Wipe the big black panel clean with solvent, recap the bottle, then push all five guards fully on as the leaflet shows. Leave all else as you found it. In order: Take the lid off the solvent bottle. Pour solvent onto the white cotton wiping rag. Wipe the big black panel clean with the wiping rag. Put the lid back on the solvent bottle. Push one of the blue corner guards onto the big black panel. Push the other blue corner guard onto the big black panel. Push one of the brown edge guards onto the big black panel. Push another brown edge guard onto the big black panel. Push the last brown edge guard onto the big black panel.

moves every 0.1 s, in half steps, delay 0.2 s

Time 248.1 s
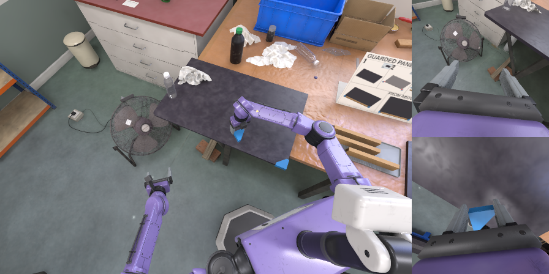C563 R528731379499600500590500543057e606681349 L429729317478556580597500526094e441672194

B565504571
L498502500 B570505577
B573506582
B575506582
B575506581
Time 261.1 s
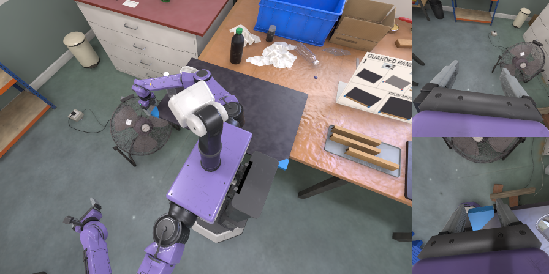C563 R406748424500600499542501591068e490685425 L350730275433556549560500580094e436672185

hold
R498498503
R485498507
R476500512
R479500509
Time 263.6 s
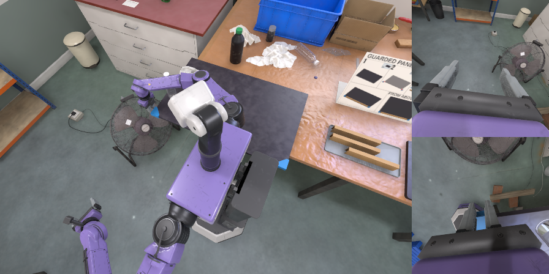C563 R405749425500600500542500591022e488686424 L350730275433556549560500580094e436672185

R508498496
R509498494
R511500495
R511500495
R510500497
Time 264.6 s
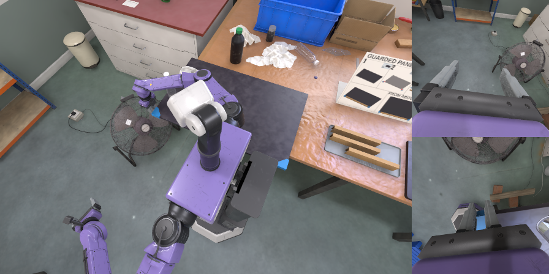C563 R406749424499600500542500591022e490686425 L350730275433556549560500580094e436672185

hold
hold
R496478502
R489454505
R486424505
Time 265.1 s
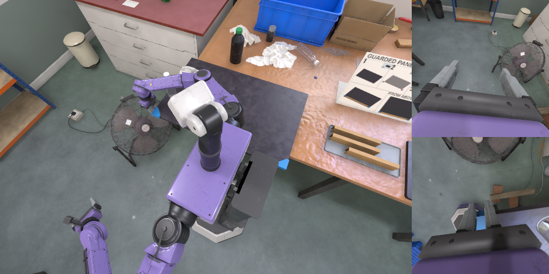C563 R406748424499600500542500591022e490685425 L350730275433556549560500580094e436672185

R491410499
R492408480
R494418454500500497503
R489440413
R484458382500500497503
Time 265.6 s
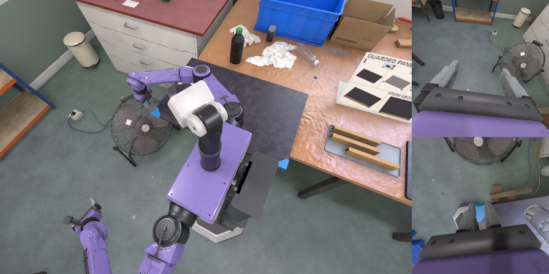C563 R404731422499600500542500591025e488677425 L350730275433556549560500580094e436672185

R481470360500500500500
R480474354e455504470
R480476357
R482478368500500500503
R486484396
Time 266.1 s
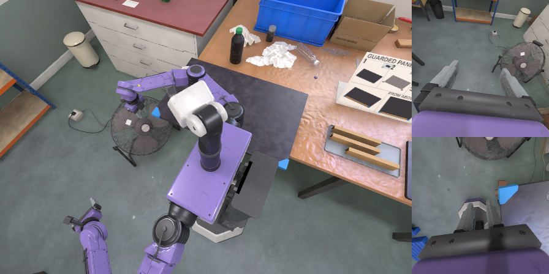C563 R400723394500600500542500591028e480675420 L350730275433556549560500580094e436671185

R490488429
R495494462
hold
hold
hold
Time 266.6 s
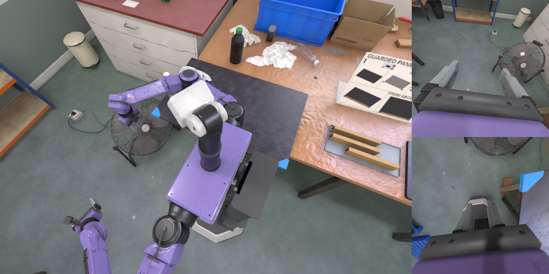C563 R398721379500600501542500591031e474675415 L350730275433556549560500580094e436671185

hold
hold
B495500494
B486500484
R503498500 B475501470
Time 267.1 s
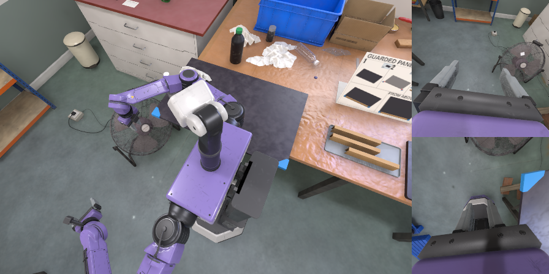C563 R399721379500600500542500591031e474675415 L350730275433556550560500580094e436671185

L506494502 B464501458
R507494500 B455502447
R506498501 B446503438
R504498500 L502498501 B439504428
B433505423
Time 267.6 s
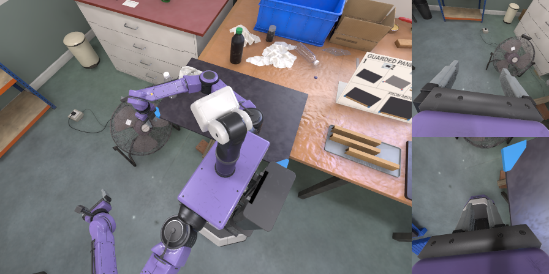C563 R428721386500600500556500583031e508675409 L364730290442556559571500570094e435671189

B430505419
R503498499 L503498499 B428506416
B427506416
B428506417
B430505422
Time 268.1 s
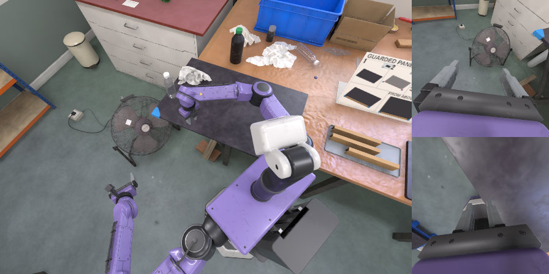C563 R485721386500600500577500564031e568675386 L396730312460556573588500547094e435671194

B435505425
B441504432
R496500500 L498502500 B449503441
B457502453
L496504500 B467502462
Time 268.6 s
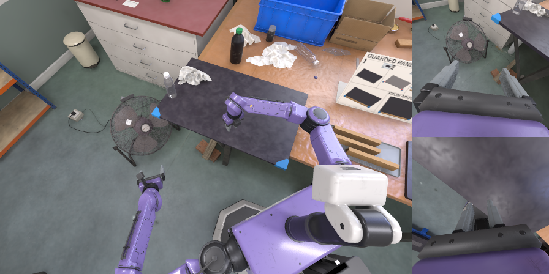C563 R533721371500600500590500543031e614675351 L429729322480556581597500524094e438671198

L496502500 B478501473
R496502502 L496502500 B489501487
hold
L496504501
hold
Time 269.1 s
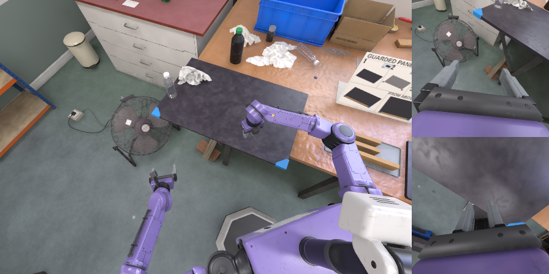C563 R547721364500600501593500536031e626675337 L439729323486556582599500517094e439671199

hold
R502498498
hold
hold
hold
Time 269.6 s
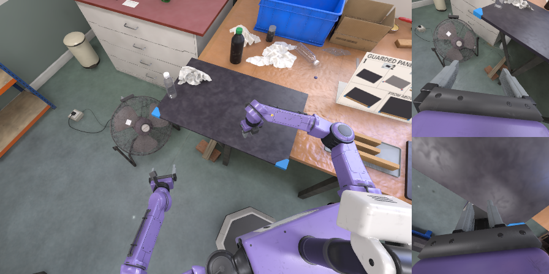C563 R547721364500600500593500536031e626675337 L439730323486556582599500516094e439671199

hold
hold
R553502492505494505500
R605506485510486511500
R648510479514480514500
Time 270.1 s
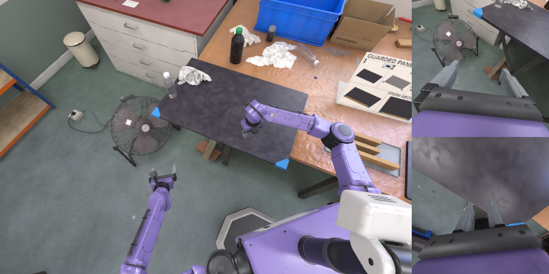C563 R548721364500600501593500536031e627675337 L439730323486556582599500516094e439671199

R662510475516478516500
R662510473516480516500
R658508473516480516500
R656508473514480514500
R658508475514480514500
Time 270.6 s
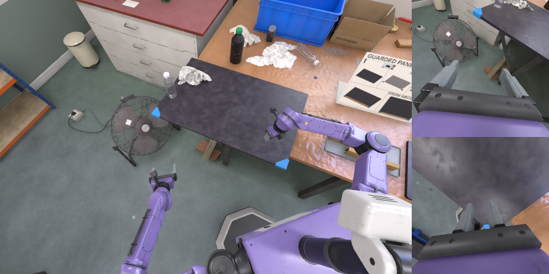C563 R580723359487598512587505550031e666678324 L439730323487556582599500516094e439671199

R660508475514480514500
R660510473516478516500
R656508473516478516500
R656506473516480516500e552434313
R656506473514480516500
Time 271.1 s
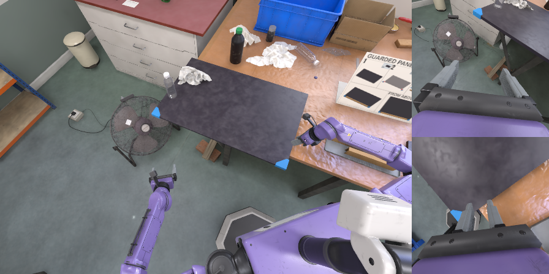C563 R614725354474594521577507564031e692669288 L439730323486556582599500516094e439671199

R658508475516480514500
R658506475516480516500
R656506475516480516500
R656508475516480516500e489504413
R656508473516478514500e491512435
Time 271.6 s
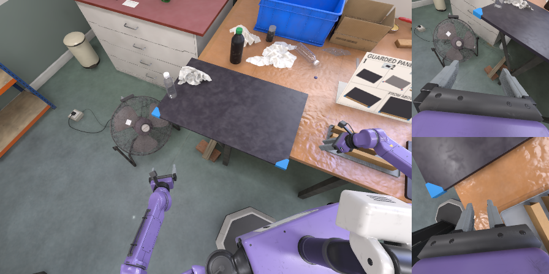C563 R647726348460587527566507575031e695661256 L439730323487556582599500516094e439672199

R656508473516478514500e494516456
R656508473516478514500e497518478
R656508473516480516500e503520504
R654508474516480514500e507520523
R640504476516480512500e509516535
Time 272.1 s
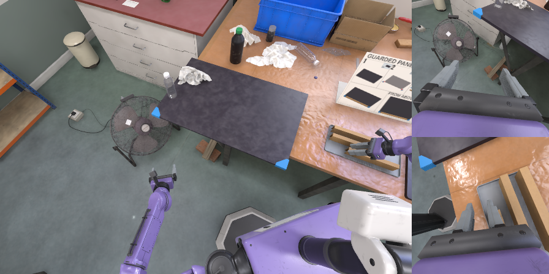C563 R681728343446579530553505585031e694664247 L439730323486556582599500516094e439671199

R620504481514482510500
R589504485509486507500
R559502491507492505500
R530502496
hold
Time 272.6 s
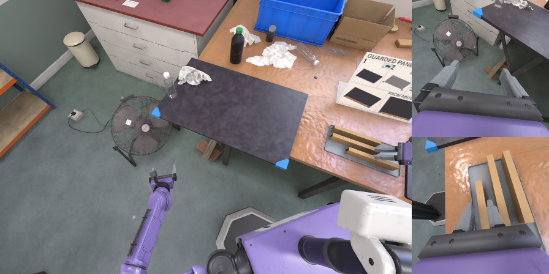C563 R705728338436571530543500590031e695667254 L440730323486556582599500516094e439671199

hold
hold
hold
hold
hold
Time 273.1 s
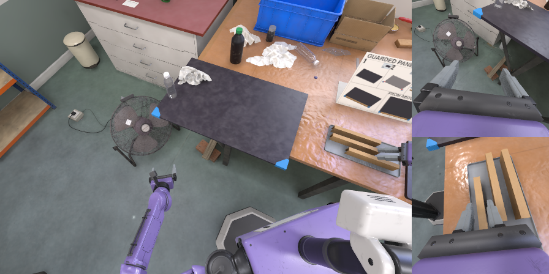C563 R706728338436571530542500591031e695668255 L439730323486556582599500516094e439671199

hold
hold
R494522499
R488544500
R488560500
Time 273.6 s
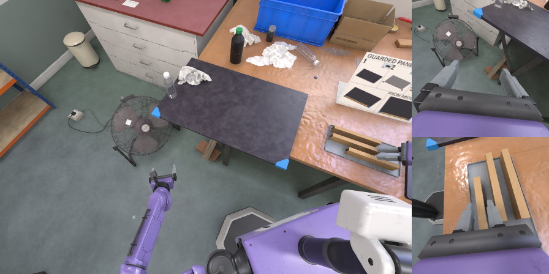C563 R706729338436571530542500591031e695668255 L439730323486556582599500516094e439671199

R492558499
R498552500
R500544498e502508514
R500532500
R500520500
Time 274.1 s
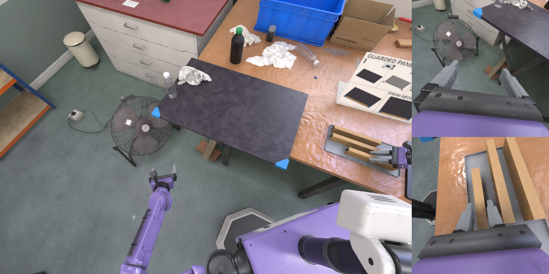C563 R705741338436570530542500591031e696672257 L439730323486556582599500516094e439671199

R500510500
R500502500500500500469
hold
hold
R500500500
